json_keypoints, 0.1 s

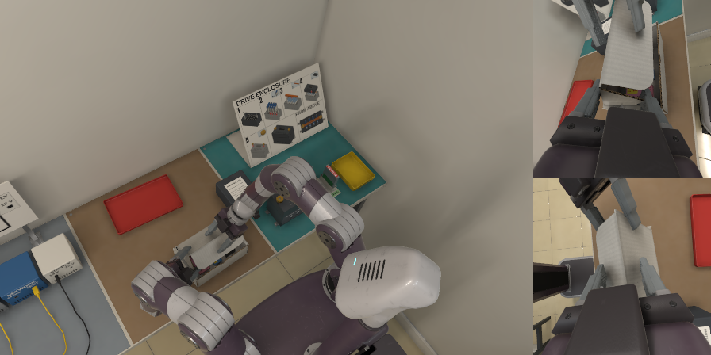R 427 16 970, 4 58 -81, 99 6 9, 61. L 429 109 929, 43 -75 -50, -76 -1 -64, 69. Base. Camera -73 302 2284, 39 -37 -84, -57 -82 9
{"right": {"points": [422.5, -53.3, 1067.9, 387.2, 13.7, 966.4, 467.5, 18.5, 973.8]}, "left": {"points": [377.6, 199.1, 988.8, 395.3, 108.6, 900.0, 463.1, 109.2, 957.2]}, "base": [0.0, 0.0, 0.000]}

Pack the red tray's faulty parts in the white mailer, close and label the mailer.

{"right": {"points": [437.5, -52.3, 1057.3, 398.5, 14.0, 956.8, 478.9, 18.8, 961.1]}, "left": {"points": [378.2, 199.0, 989.3, 396.3, 108.5, 901.4, 462.2, 109.1, 956.1]}, "base": [-0.2, 0.1, 0.000]}
